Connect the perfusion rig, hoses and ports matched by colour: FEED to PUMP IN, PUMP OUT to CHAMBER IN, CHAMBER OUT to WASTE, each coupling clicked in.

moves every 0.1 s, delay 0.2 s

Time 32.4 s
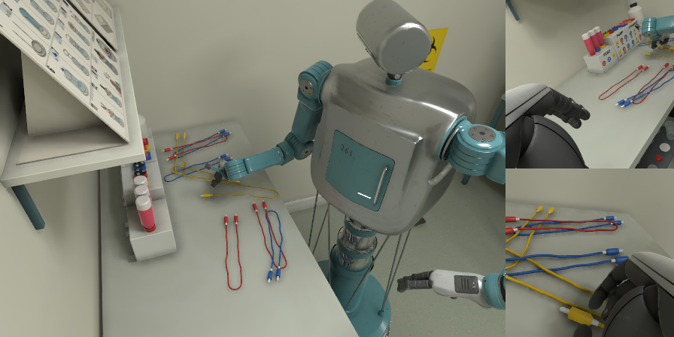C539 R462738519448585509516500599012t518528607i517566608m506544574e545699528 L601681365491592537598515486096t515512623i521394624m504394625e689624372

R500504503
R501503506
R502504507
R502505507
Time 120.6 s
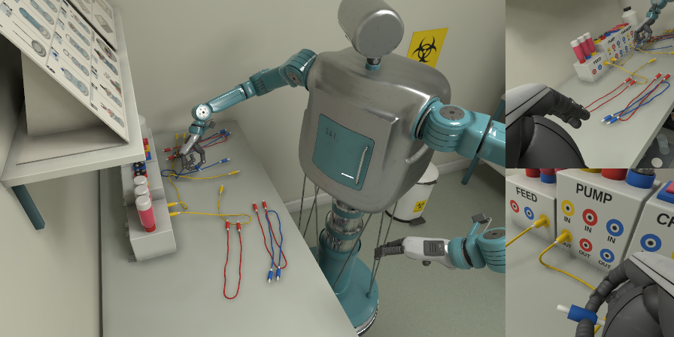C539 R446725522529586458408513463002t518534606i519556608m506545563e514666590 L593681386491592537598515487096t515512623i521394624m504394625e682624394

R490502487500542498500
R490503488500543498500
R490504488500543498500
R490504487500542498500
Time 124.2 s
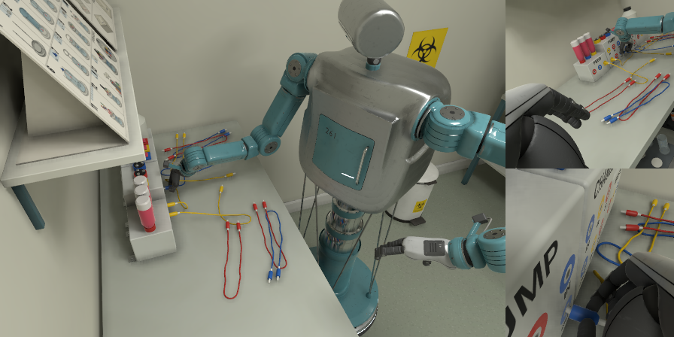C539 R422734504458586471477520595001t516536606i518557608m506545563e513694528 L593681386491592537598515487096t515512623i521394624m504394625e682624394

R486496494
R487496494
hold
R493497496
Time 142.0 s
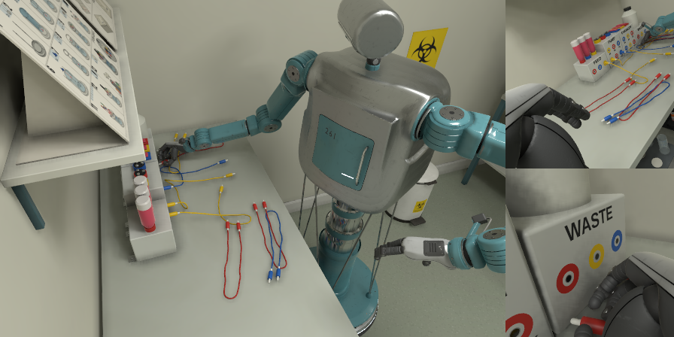C539 R404742553441567455439500579011t518529606i518566608m506544574e517691560 L593681386491592537598515487096t515512623i521394624m504394625e682624394

R507505505t498500500
hold
hold
R502504501t496499500
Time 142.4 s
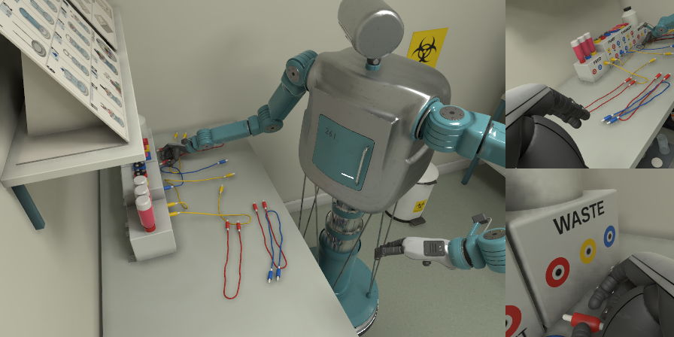C539 R406743555441567455439500579011t520529606i518566608m506544574e519691561 L593681386491592537598515487096t515512623i521394624m504394625e682624394

hold
Rt495500500
hold
Rt495500500
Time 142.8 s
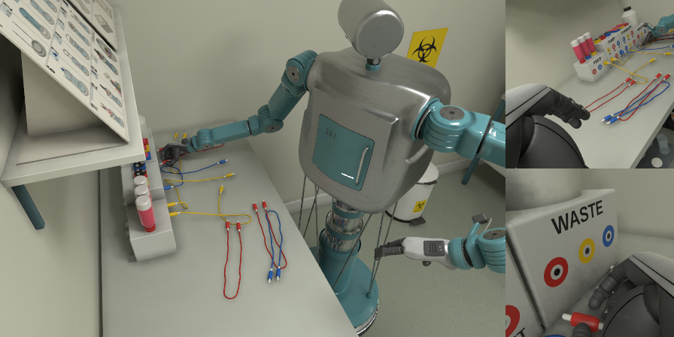C539 R406743555441567455439500579012t519528606i518566608m506544574e519691561 L593681386491592537598515487096t515512623i521394624m504394625e682624394

Rt495500500
Rt494500500
R504504500500502500500
R505504500500503500500
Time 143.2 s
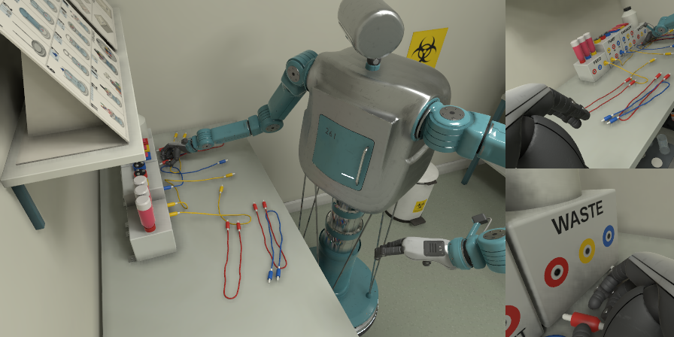C539 R406743555441567455439500579011t519528606i518566608m506544574e519691561 L593681386491592537598515487096t515512623i521394624m504394625e682624394

R506504500501503500500
R506504500501503500500
Rt495499500
hold
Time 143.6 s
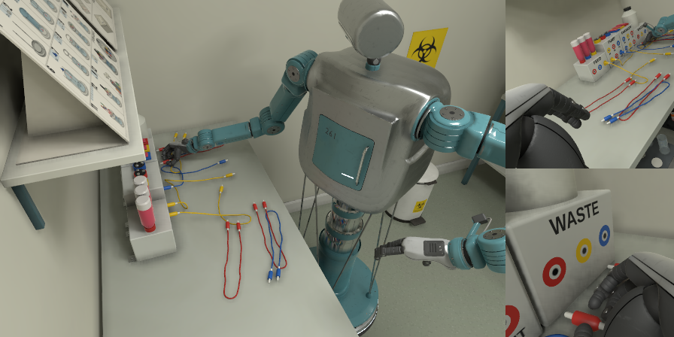C539 R408743555439567457443500582010t518530606i518566608m506544574e521693558 L593681386491592537598515487096t515512623i521394624m504394625e682624394

Rt495498501
hold
Rt495497501
hold
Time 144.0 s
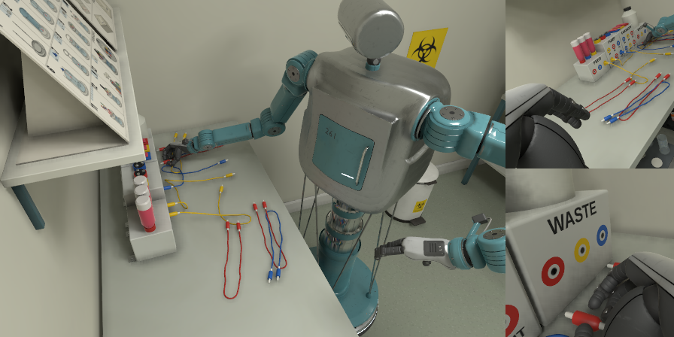C539 R408743555439566457443501582011t517529607i518566608m506544574e521693558 L593681386491592537598515487096t515512623i521394624m504394625e682624394

Rt497499500i500498500
R504505499501505500500t500503500i500495500
R506505499501512500500t500504500i500495500
R506505498501511500500i500495500
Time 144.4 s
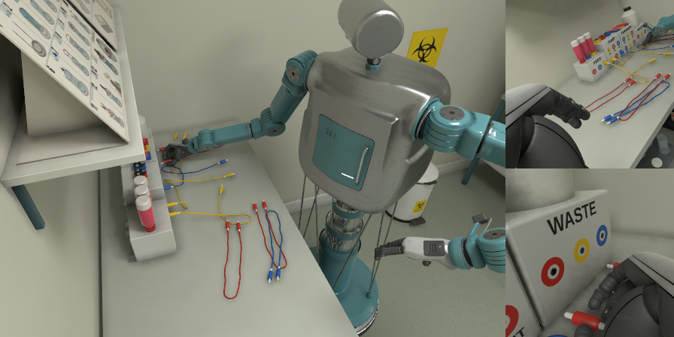C539 R408743555438567459445501584009t518529607i518564608m506544574e522694556 L593681386491592537598515487096t515512623i521394624m504394625e682624394

R503504498501506500500t499503500i501495500
Rt499497500i501497500
Rt499501499i501495498m500500499
Rt499507496i501491495m500500497
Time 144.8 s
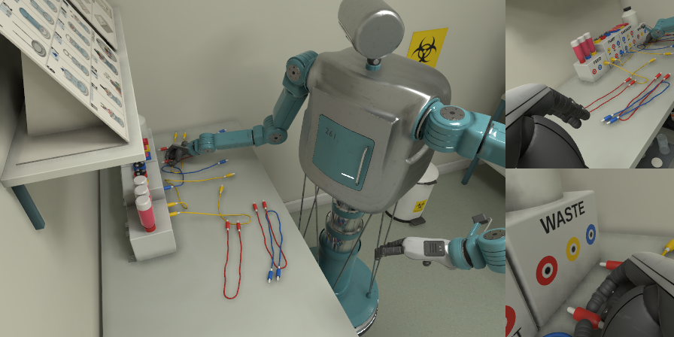C539 R409743555434567465454500589004t519533607i518560609m506544574e523696549 L593681386491592537598515487096t515512623i521394624m504394625e682624394

Rt500511495i502488493
R501499500t500512495m500500497
R501493500i502489494m500500497
R500486500m500500497e504499507
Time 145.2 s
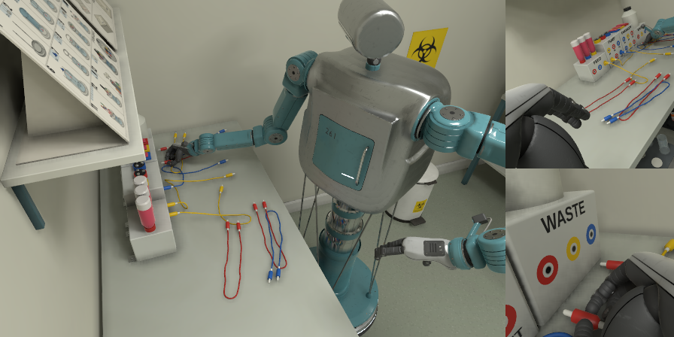C539 R409743555434567466454500589003t519533606i519557608m506544572e523696549 L593681386491592537598515487096t515512623i521394624m504394625e682624394

R500481500m500500497
R500485500t500507497i502492496m500500497
Rt500505498i501494497m500500497
Rm500500497
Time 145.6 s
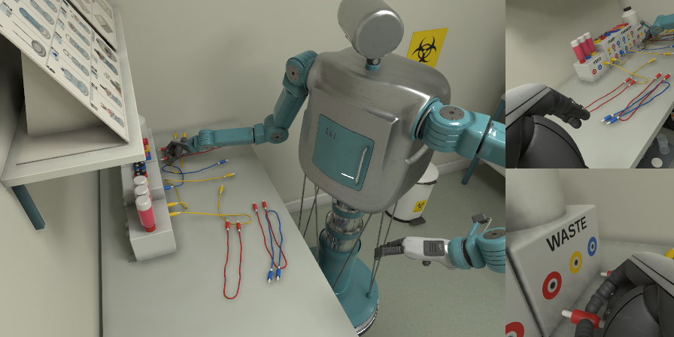C539 R410737555434567466454500589002t518534606i518557608m506544568e525696551 L593681386491592537598515487096t515512623i521394624m504394625e682624394

Rm500500497
Rm500500497
hold
hold
R503499501
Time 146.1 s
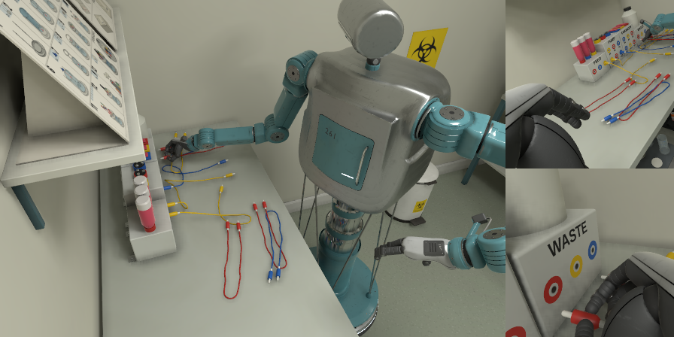C539 R409737555434567466454500589002t518534607i518557608m506544563e525696551 L593681386491592537598515487096t515512623i521394624m504394625e682624394

R508498503500500499500
R519495507501499497500
R530493510503497495500
R539497513505496492500
R543503514506496490500t500506497i501493496m500501500e532492529
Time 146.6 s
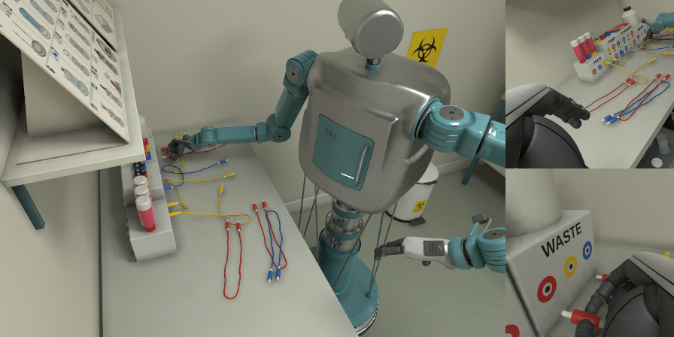C539 R415735557436569466453500588002t518534607i518557608m506544563e532696556 L593681386491592537598515487096t515512623i521394624m504394625e682624394

R537512512505496490500t501508496i502492495e525492524
R527519509505496491500t501509496i502491495
R515520505503497493500t500506497i501493496
R506516503502498496500i501494497
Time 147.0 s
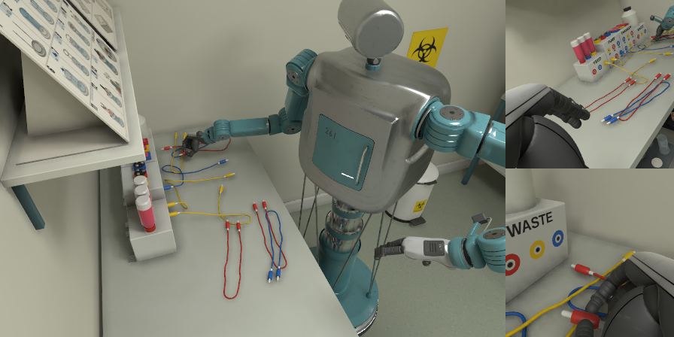C539 R430737562446578469449499586002t518534607i518557608m506545563e541694564 L593681386491592537598515487096t515512623i521394624m504394625e682624394

R501508501
R500503500
Ri501493496
hold
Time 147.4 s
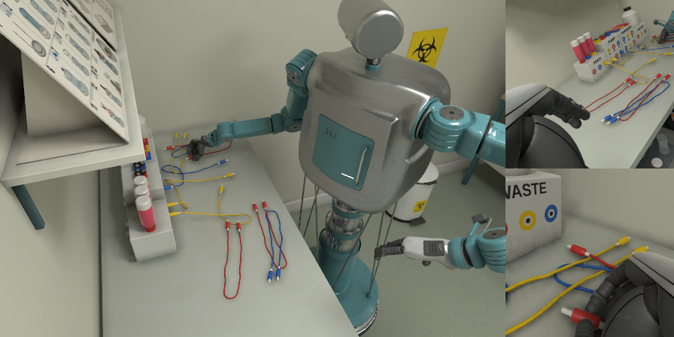C539 R434743564452583470446500584002t518534606i519557608m506545563e542693566 L593681386491592537598515487096t515512623i521394624m504394625e682624394

Rt500507497
Rt500508496i501492495
Rt500504498i501496498
R500502500t500499500i501500500
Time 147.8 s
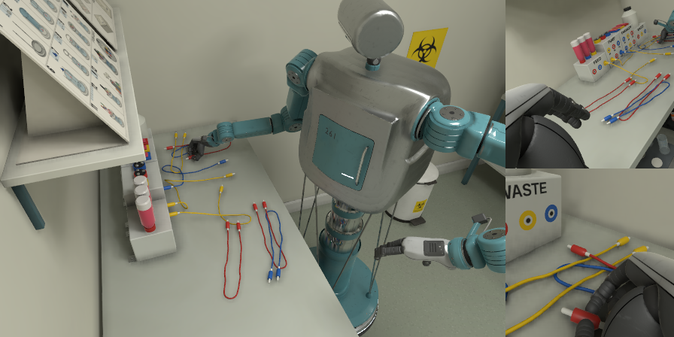C539 R434743564452583470446500584002t518534606i518557608m506545563e542693566 L593681386491592537598515487096t515512623i521394624m504394625e682624394

Ri500501500
Rt500498500i500502500
Rt499497500i499503500
Rt499496500i499504500
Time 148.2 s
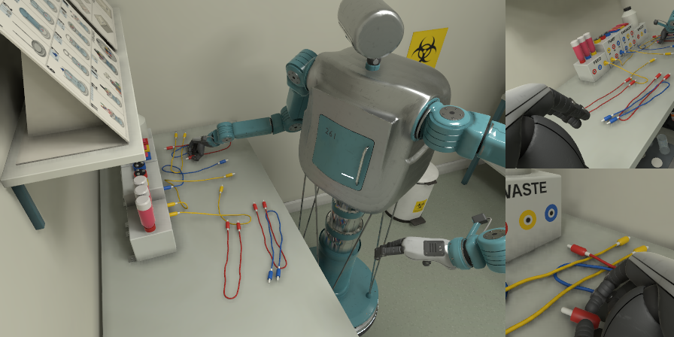C539 R434743564452583470446500584004t518533606i519558608m506545563e542693566 L593681386491592537598515487096t515512623i521394624m504394625e682624394

R501497500t499494501i499507500m500499505
R503494502t500497500i499507499m500498507
R505490504t500499500i500504499m500498508
R508488505t500501500i500501500m500500506
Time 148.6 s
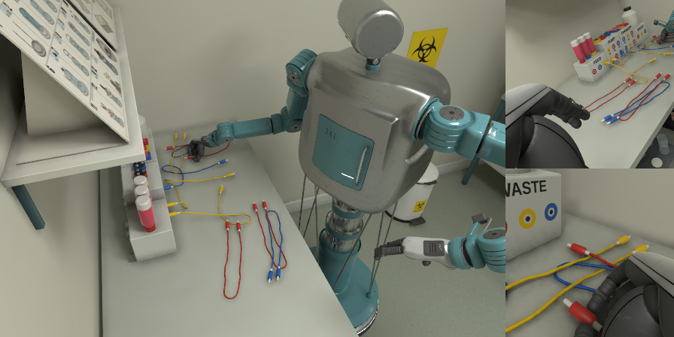C539 R434743564452583470446500584012t517527607i518564608m506544566e543693566 L593681386491592537598515487096t515512623i521394624m504394625e682624394

R509487505i500499500m500500504
R507489504t500501500
R504494502i500499500
R501498501m500500501
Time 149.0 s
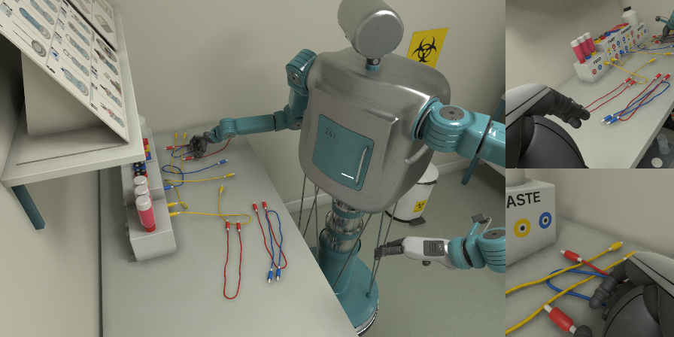C539 R438738566452583470446500584012t517528606i517566608m506543573e547692569 L593681386491592537598515487096t515512623i521394624m504394625e682624394

hold
hold
R500500500500501500500
R500500498499505503500
R500501496497510506500e505510479
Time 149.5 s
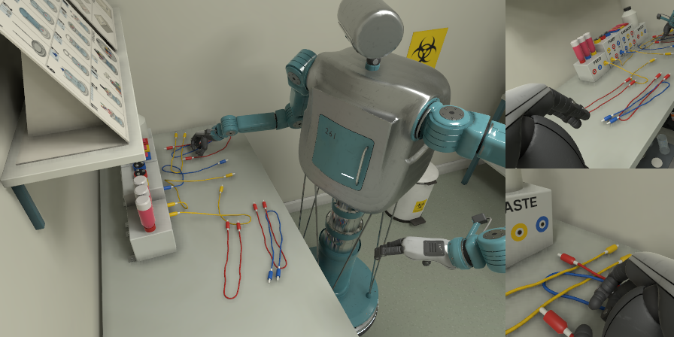C539 R438737566452583470446500584011t517528606i517566608m506543574e547692569 L593681386491592537598515487096t515512623i521394624m504394625e682624394

R499502492495517510500e505513470
R499502490494522514500e503513466
R499502490496520513500e501510471
R499501493498514509500e499506480
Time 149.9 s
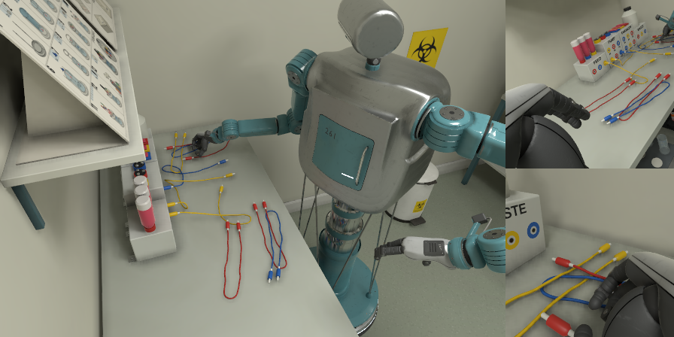C539 R438737564439575475463500593011t517528606i517566608m506543574e549696558 L593681386491592537598515487096t515512623i521394624m504394625e682624394

R499500497499508505500e498503490
hold
hold
R500500500
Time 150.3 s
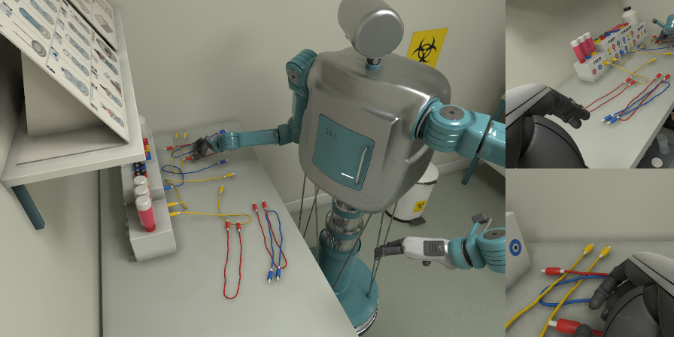C539 R437737562427567485480500598011t517528606i517566608m506543574e549698553 L593681386491592537598515487096t515512623i521394624m504394625e682624394

hold
R494499499500499500500
R484497497500497500500e484497512
R479500496e479496514
R482507497
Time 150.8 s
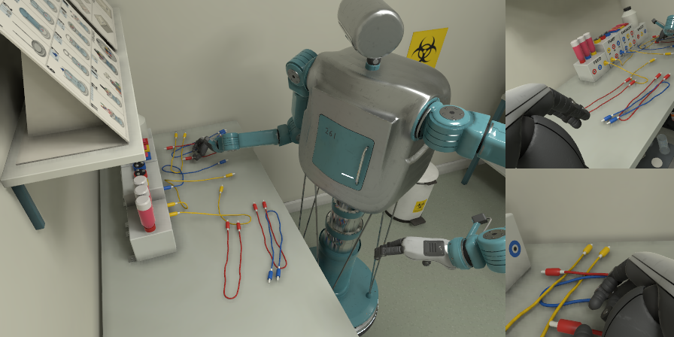C539 R435737562427567484479500598011t517528606i517566608m506543574e546698554 L593681386491592537598515487096t515512623i521394624m504394625e682624394

R489511497
R496513498e494500501
R502512500e498498507
R505510502e502497508
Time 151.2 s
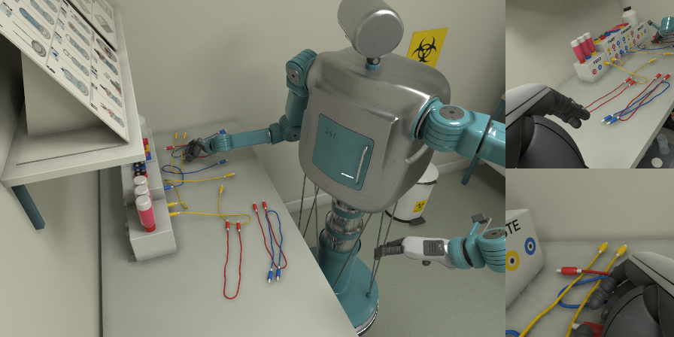C539 R429740560428567483477500597011t517528606i517566608m506543574e540697555 L593681386491592537598515487096t515512623i521394624m504394625e682624394

R507507502
R507505502m500501501
R506503501
hold
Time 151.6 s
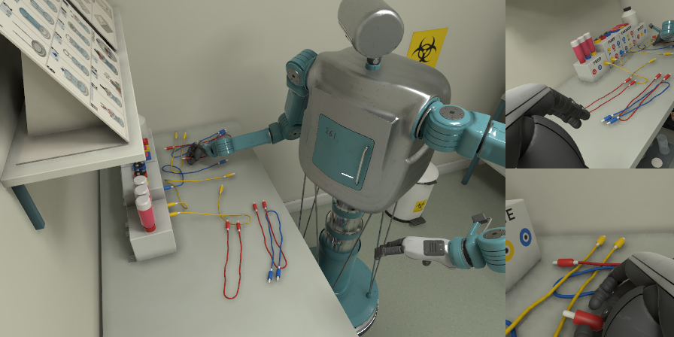C539 R431743561428567483477500597011t517528606i517566608m506543574e541697558 L593681386491592537598515487096t515512623i521394624m504394625e682624394

hold
hold
R501501499498499506500
R501501498497497512500m499500501
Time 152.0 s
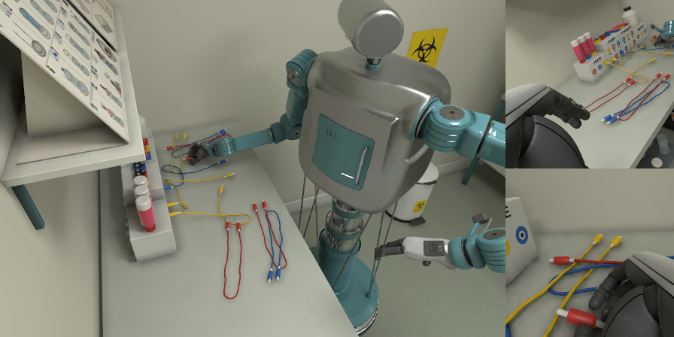C539 R432744561428567483477500597011t518528606i518566608m506544574e542697558 L593681386491592537598515487096t515512623i521394624m504394625e682624394

R502501497497497513500
R501501497497498510500
R500501498498499506500
R500502499
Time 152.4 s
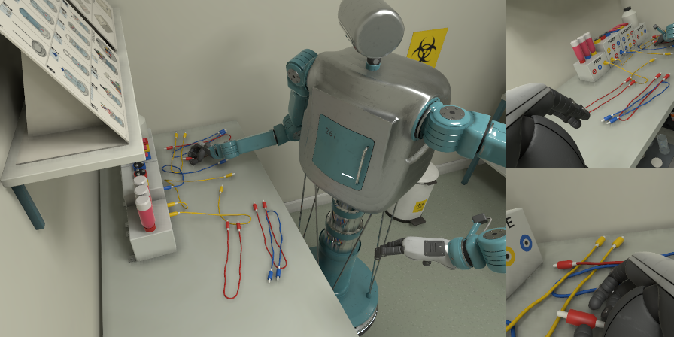C539 R432743560420557479475499597011t518528606i518566608m506544575e545697556 L593681386491592537598515487096t515512623i521394624m504394625e682624394

Rm501500500
hold
hold
Rm500499500
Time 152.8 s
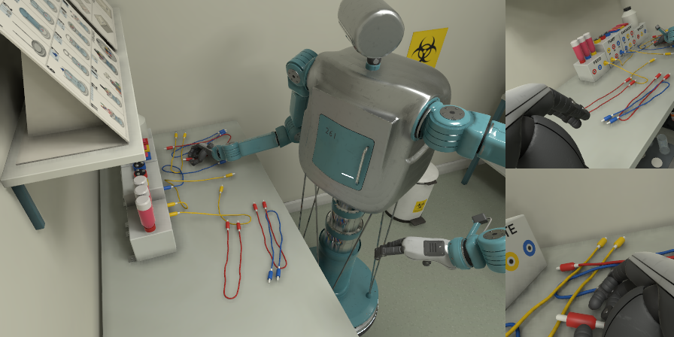C539 R432743560418553478474499596011t518528606i518566608m506544575e546698554 L593681386491592537598515487096t515512623i521394624m504394625e682624394

hold
hold
hold
R500502497498497501500m500500499
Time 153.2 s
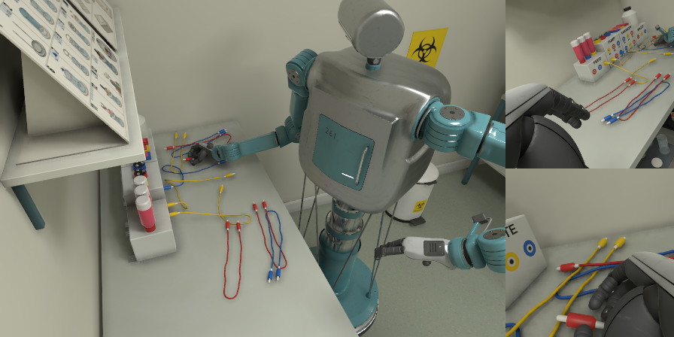C539 R432743560418553478474499596011t518528606i518566608m506543575e546698554 L593681386491592537598515487096t515512623i521394624m504394625e682624394

R500503496498493503500
R500503496498492503500
R500503497498494502500m501499500e501498507
hold
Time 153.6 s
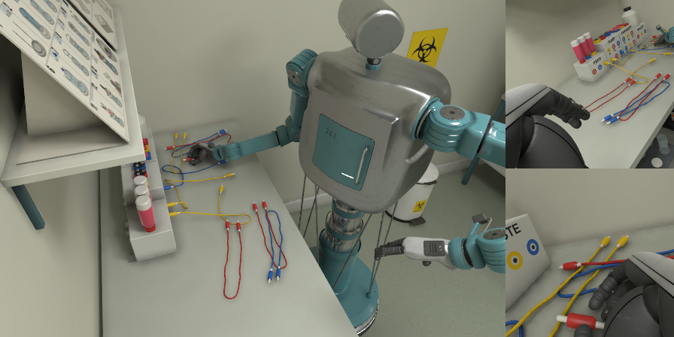C539 R432742559418551473468499595011t518528606i518566608m506544574e547697556 L593681386491592537598515487096t515512623i521394624m504394625e682624394

hold
R499504498499499500500
hold
hold
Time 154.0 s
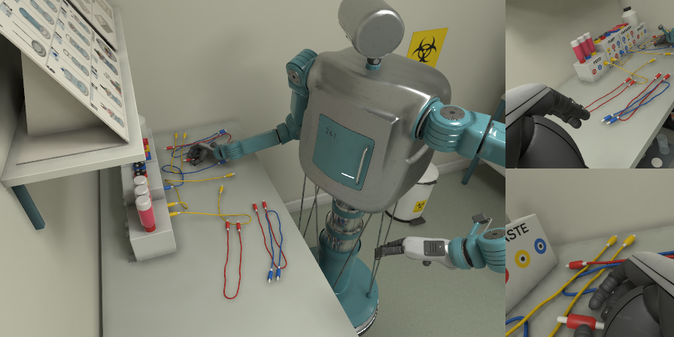C539 R432742559419550469464499593011t518528606i518566608m506543574e547697558 L593681386491592537598515487096t515512623i521394624m504394625e682624394

hold
R500504496498498501500
R500504495498496501500
R500504496499495500500
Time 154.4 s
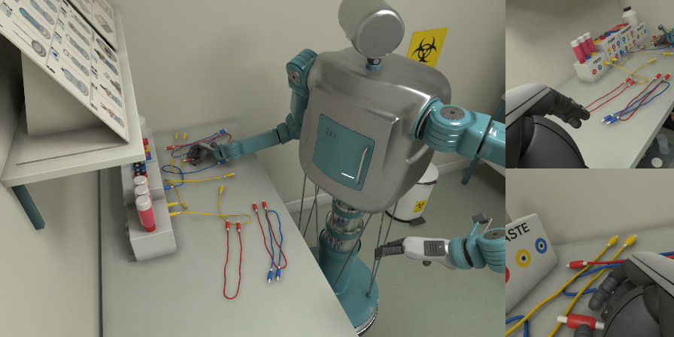C539 R432742559419550469464499593011t518528606i518566608m506543574e548696558 L593681386491592537598515487096t515512623i521394624m504394625e682624394

R499504496499496500500
Rm500500499
R499504497498499500500
hold
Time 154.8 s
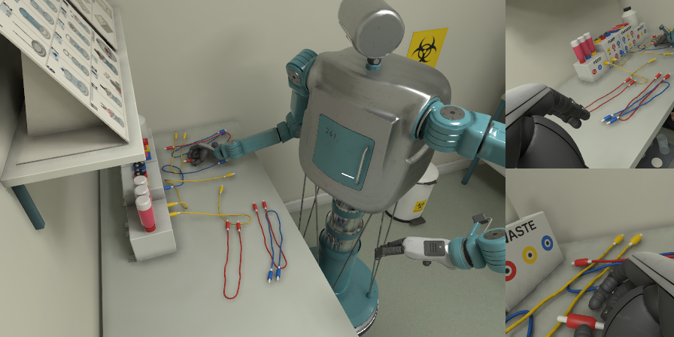C539 R432742557421550465458498591011t518528606i518566608m506543574e548696560 L593681386491592537598515487096t515512623i521394624m504394625e682624394

Rm500500501
hold
hold
R500504496498496500500t500503500i500497500
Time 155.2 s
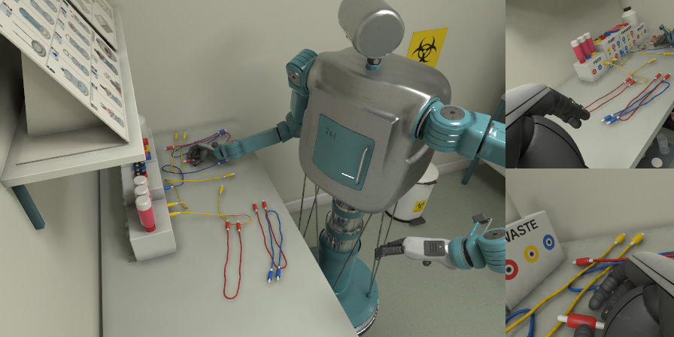C539 R432742557421550464458499591011t518528606i518566608m506543574e548696560 L593681386491592537598515487096t515512623i521394624m504394625e682624394

R500504494498493500500t500505500i500495500
hold
Ri501495500
Rt500497500i501495500
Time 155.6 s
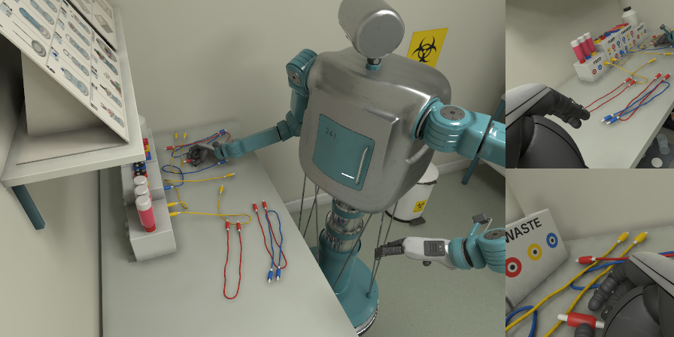C539 R433742556423550460453499588007t518531607i518563608m506544574e548695562 L593681386491592537598515487096t515512623i521394624m504394625e682624394

Ri501495500
Ri500495500
R499503498i500495500
R499498498i500495500
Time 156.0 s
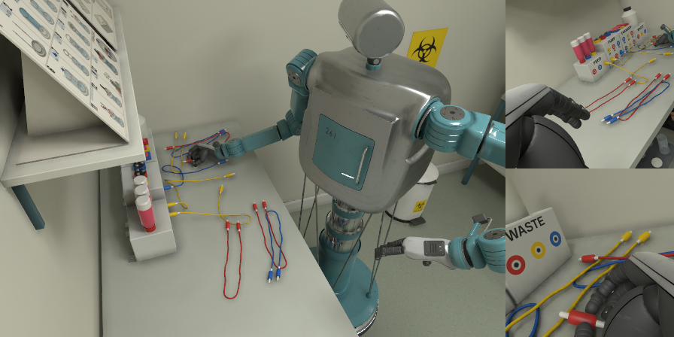C539 R433742556423550459453499588006t518530607i519557608m506544575e548695562 L593681386491592537598515487096t515512623i521394624m504394625e682624394

R499492498t500503499i500498498
R499484499t500508497i501494496m500500497
R500481500t501510496i502492495
R500487500t500506498i501494497m500500497e500494513
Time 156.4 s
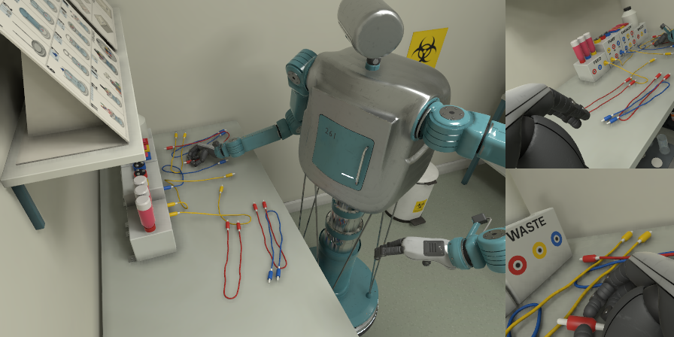C539 R432740556423550459453500588004t518530607i519554608m506543574e548694565 L593681386491592537598515487096t515512623i521394624m504394625e682624394

Rt500506497i501492496m500500497e499497507
Rm500500497
R500499500m500500497
hold
